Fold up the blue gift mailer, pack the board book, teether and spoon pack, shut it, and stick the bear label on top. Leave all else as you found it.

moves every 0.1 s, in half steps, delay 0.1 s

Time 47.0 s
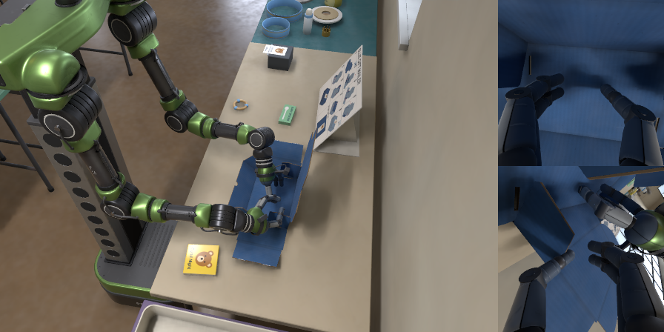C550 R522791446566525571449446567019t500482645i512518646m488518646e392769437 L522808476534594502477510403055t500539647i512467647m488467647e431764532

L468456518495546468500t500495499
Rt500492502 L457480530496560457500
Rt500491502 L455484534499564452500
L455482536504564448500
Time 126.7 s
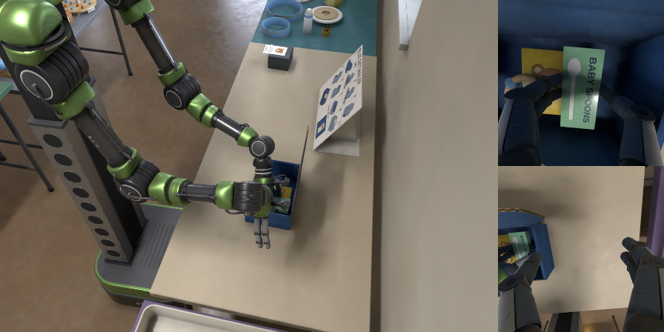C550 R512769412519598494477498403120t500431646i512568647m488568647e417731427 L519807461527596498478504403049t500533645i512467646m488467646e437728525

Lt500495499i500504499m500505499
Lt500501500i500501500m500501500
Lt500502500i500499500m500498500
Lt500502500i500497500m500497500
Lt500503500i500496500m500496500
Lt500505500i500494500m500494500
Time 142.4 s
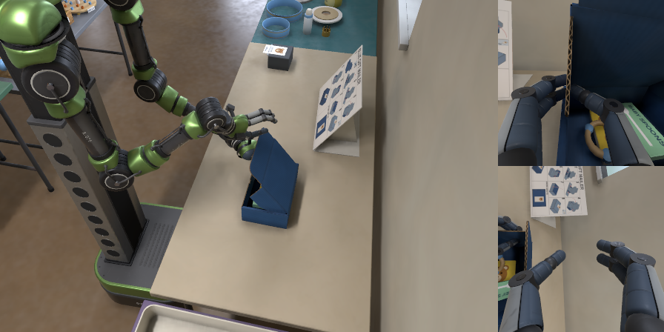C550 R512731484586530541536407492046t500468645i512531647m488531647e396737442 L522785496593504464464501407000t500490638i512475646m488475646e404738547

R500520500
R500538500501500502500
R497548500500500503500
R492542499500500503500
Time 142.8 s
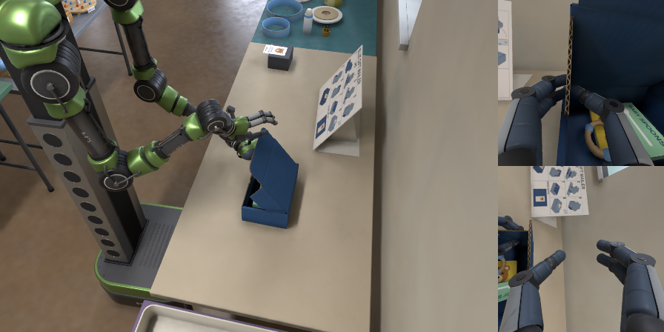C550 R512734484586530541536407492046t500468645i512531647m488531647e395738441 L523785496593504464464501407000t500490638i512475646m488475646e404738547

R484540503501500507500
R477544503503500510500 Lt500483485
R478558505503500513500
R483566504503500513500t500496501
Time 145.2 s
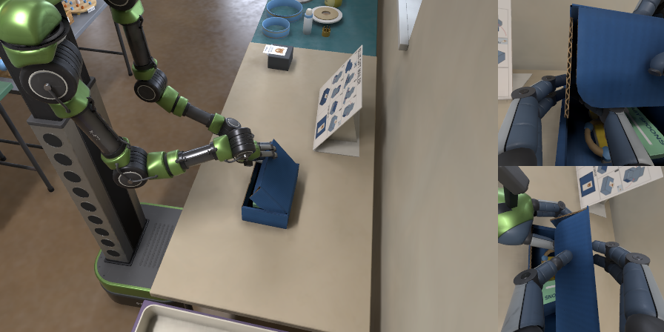C550 R513769484562563546577438482027t500479643i512523645m488523645e407735442 L523786496593505464464500407000t500490638i512475646m488474646e404738547

Ri500501501m500501501
Rt500496501
Ri500501500m500501500
Lt500482484
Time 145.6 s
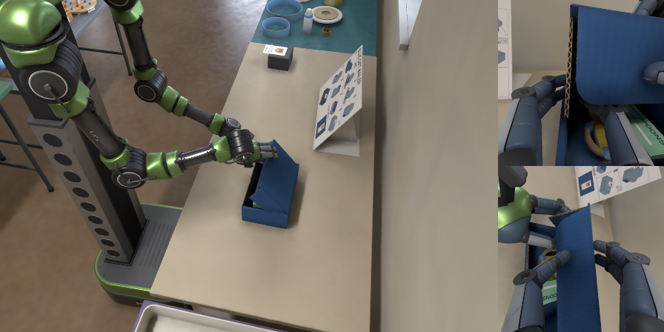C550 R513770484563562546575436483033t500475645i512525647m488525646e406735442 L523786496593505464464500407000t500490638i512475646m488474646e404738547

Rt500498501
hold
Lt500486489i500512498m500514496
Lt500495497i500504500m500505499
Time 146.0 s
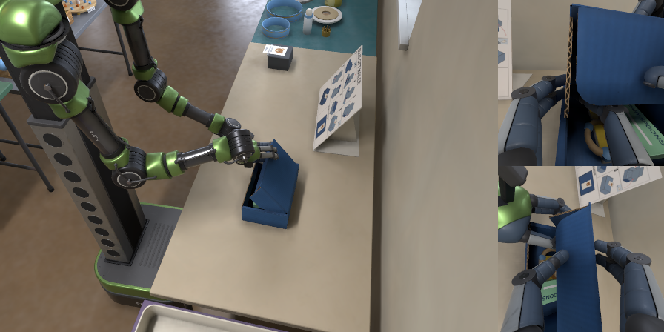C550 R513770484563562546575436483036t500473645i512527647m488526647e406735442 L523786496593505464464500407000t500490638i512475646m488474646e404738547

Lt500501500i500499500m500499500
Lt500502500i500498500m500498500
R500500500 Lt500503500i500497500m500497500
Lt500504500i500496500m500496500
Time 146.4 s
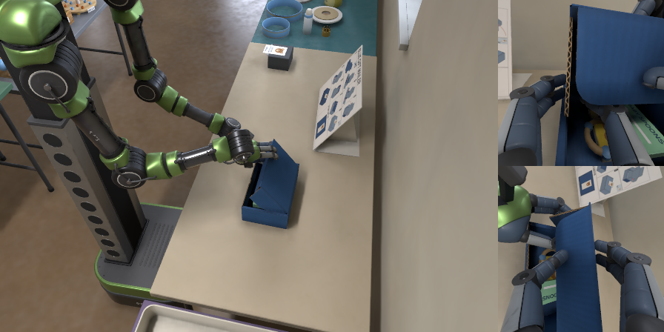C550 R513770484563562546575436483037t500472646i512527647m488526647e406735442 L522786496593505464464500407003t500492638i512472646m488472647e404738547

Lt500524505i500490500m500491500
Lt500529506i500493500m500494500
Lt500527505i500497500m500498500
Lt500516503i500502500m500503500
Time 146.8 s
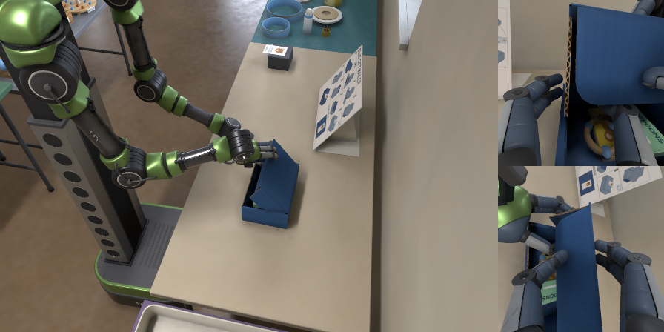C550 R513770484563562546575436483037t500472646i512527647m488526647e406735442 L522786496593505464464500407032t500515643i512465646m488465647e404738547

L497498500i500505500m500505500
L485498504t500504501i500507500m500506500
L471498508i500507500m500507500
L447498514i500506500
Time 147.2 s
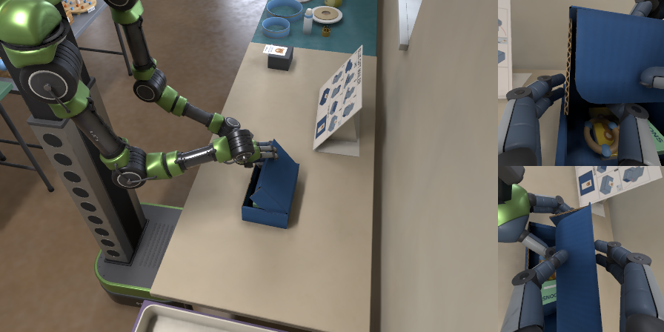C550 R513770484563562546575436483037t500472646i512527647m488526647e406735442 L521786497593505464464500407039t500526645i512470646m488470647e403738547

L430494521
R496502501499500496500 L422484534
R491508502498500491500 L426472552m500503500
R484518503497500484500 L448452576m500501500
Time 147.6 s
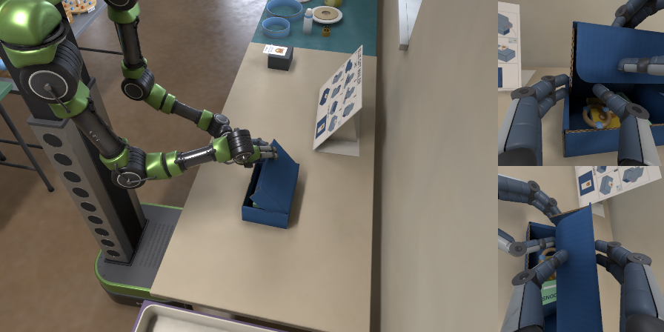C550 R513770484564562546574435483037t500472646i512527647m488527647e406735442 L509784502593506464464500407035t500526646i512474647m488474647e392738549

R478526505494500477500 L473438584497500503500
R474536506493500469500 L506432549489508522500
R472542507492502465500 L530436502480516545500
R474546506491502461500 L540442467477520560500
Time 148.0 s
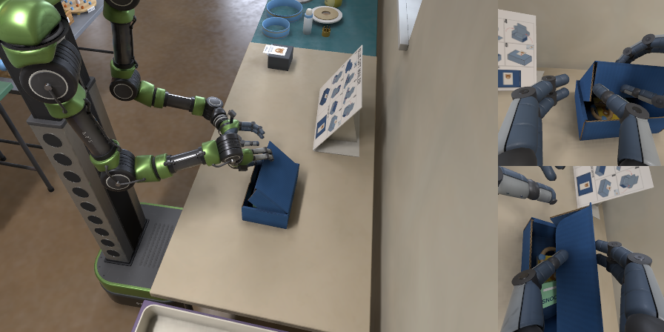C550 R509775485572553544564425485038t500472646i512527647m488527647e398737441 L505774513591511461461494408035t500526646i512474647m488475647e381736547

R475546504490500462500t500501500i500498500m500498500 L536452455478522569500
R477544503491500463500 L529464453485520571500
R481538502493500469500 L524474453492518573500
R486530501494500477500 L524486453499514575500
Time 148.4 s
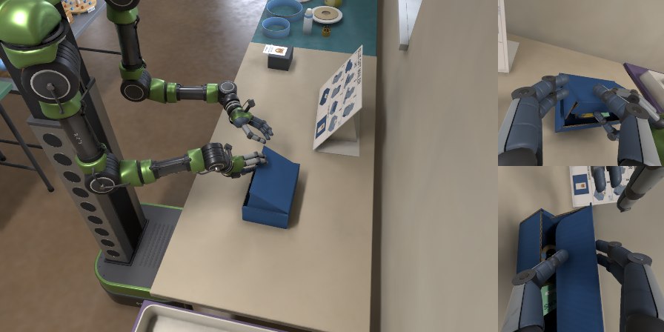C550 R506781486582540542548413489038t500472646i512528647m488527647e385738439 L511767506577537448458469415035t500526646i512474647m488475647e391738547

R490520500495500484500 L528498452508512576500
R494510499 L541518446517510571500
R497504500499500496500 L553540439524510565500
R497502500 L564564433531512547500
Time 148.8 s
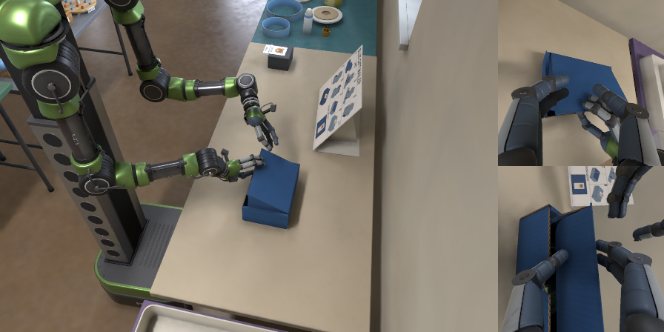C550 R504786486586531540537408492039t500472646i512528647m488528647e381738438 L517768495544572446471454416035t500526646i512474647m488475647e409738547

Rm500498499 L564576436533512528500
Rt500500499i500498499 L542556456524510511500
L518526481
Rt500501500 L502504496
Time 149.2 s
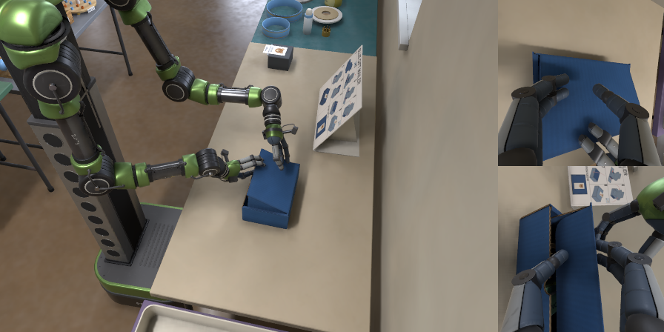C550 R504786486586531541537407492039t500472645i512528647m488528647e381738438 L527780486526587458472465411035t500526646i512474647m488475647e432733542

Rt500504499i500496499m500496499
Rt500507499i500493499m500493499
Rt500510497i500491498m500491498
Rt500508498m500492498 L500500500
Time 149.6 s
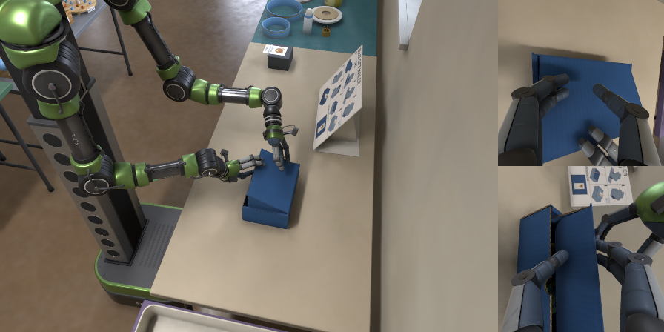C550 R504786486586531541537407492036t500473645i512527647m488527647e381738438 L527780485527587458472465411035t500526646i512474647m488475647e433733541

Rt500503499i500496499m500496499 L500506500
Rt500495501i500503500m500503500 L500510500500502500500
R494494499t500491501i500507500m500507500 L500510500
R490490500t500490501i500507500m500507500
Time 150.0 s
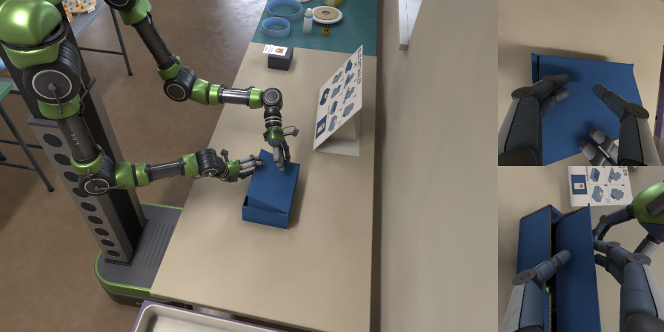C550 R504786486586531541537407492032t500476644i512526646m488525646e381738438 L527782485526587458472465411035t500526646i512474647m488475647e433733541

R478482505t500492501 L497504500
R465476508t500494501 L494504499
R445468506 L493506501
R428462499t500500501 L493508501
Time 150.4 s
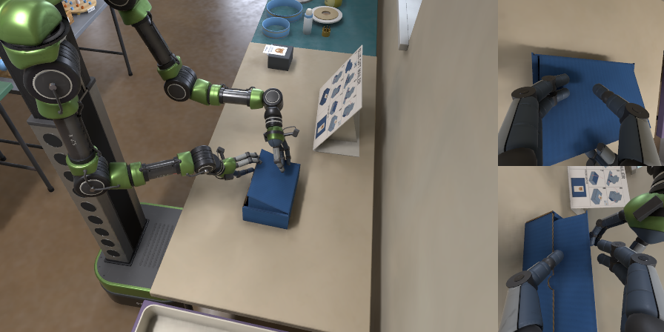C550 R500783487586531540537407492050t500464646i512532646m488532646e377738437 L528782485526587458471465411034t500526646i512474647m488476646e434733541

R417456480t500502500 L490512500m500498501
R416450460 L488516502m500497501
R427444438t500502499 L488518502m500496501
R441444430 L490522500
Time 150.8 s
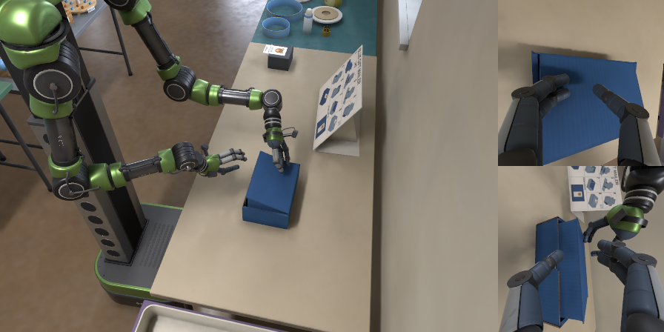C550 R485775482586531540537407492049t500466646i512532646m488532646e364736432 L527784486526587458471465411034t500526646i512474647m488477646e433733541

R464460446t500501500 L490524500
R484480474 L491524502m500495501
L493524501
L494522502
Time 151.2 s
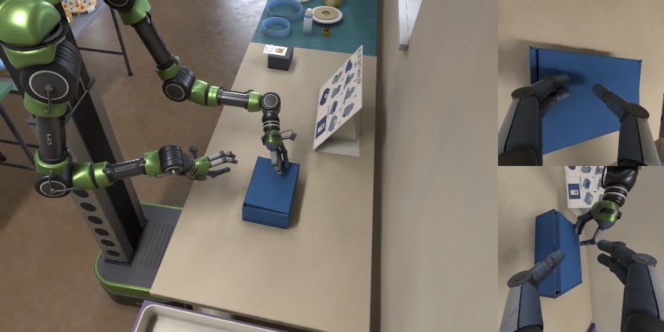C550 R479768474586531541537407492048t500467645i512532646m488532646e353733432 L526787486526587458471465411034t500526646i512474647m488476646e432733542

L496516501m500495502
L496506501
L497492500m500494502
L498474501m500493502
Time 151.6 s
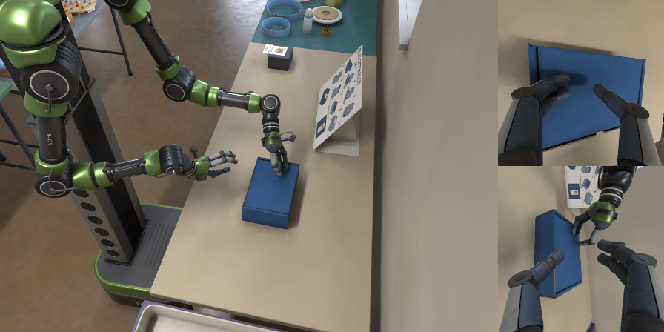C550 R479768474586531541537407492048t500467646i512532646m488532646e353733432 L526789486526587458471465411034t500526646i512474647m488476646e432733542

L502444509
L499418521m500500499
L490406539m500503499
L481408549m500504499
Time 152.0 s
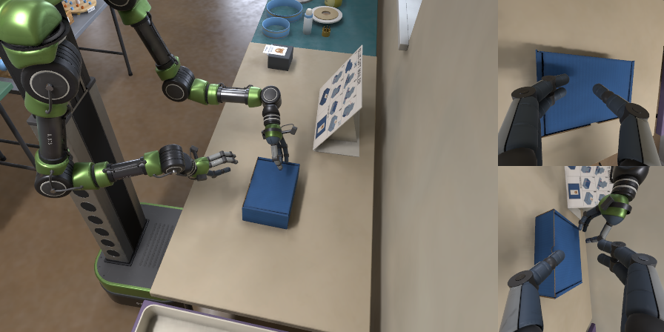C550 R480768474586531541537407492048t500467646i512532646m488532646e353733432 L526781487526587458471465411037t500526646i512474647m488470648e431733542

L483438539
L491470520
hold
L499498498
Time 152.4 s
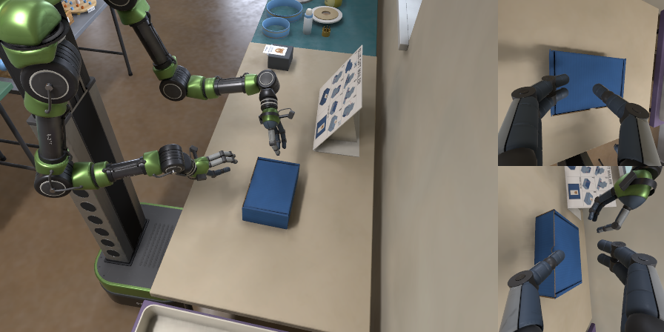C550 R479768474586531541537407492048t500467646i512532646m488532646e353733432 L523769494526587458471465411035t500526646i512474647m488474647e429734544

hold
L497498500 B500501500
B500507499
B500518497
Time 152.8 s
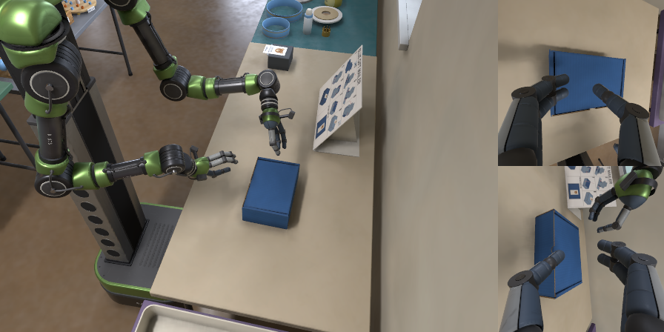C550 R480768474586531541537407492048t500467646i512532646m488532646e353733432 L524769494526587458471465411035t500526646i512474647m488474647e429734544

B499532496
B499543494
B499552493
B499558492
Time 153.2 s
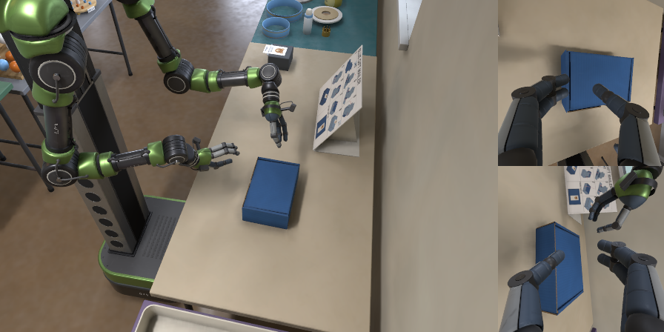C550 R481768487587531539537407491048t500467646i512532646m488532646e354733445 L526769506525587458470465411035t500526646i512474647m488474647e431734556

B499561492
B499560491
B499557492
B499551493
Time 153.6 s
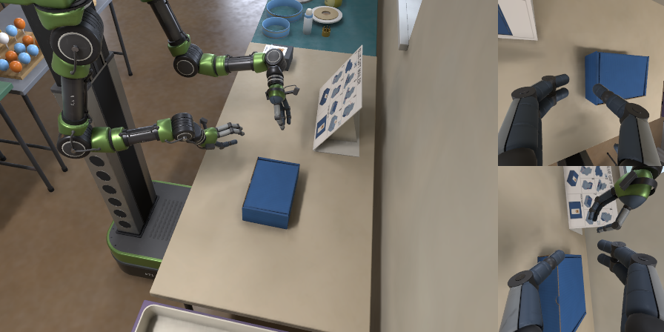C550 R485768508588531537536407491048t500467646i512532646m488532646e357733471 L530769527524587457468465412035t500526646i512474647m488474647e437734580

B499542494
B499531495
B500518497
hold
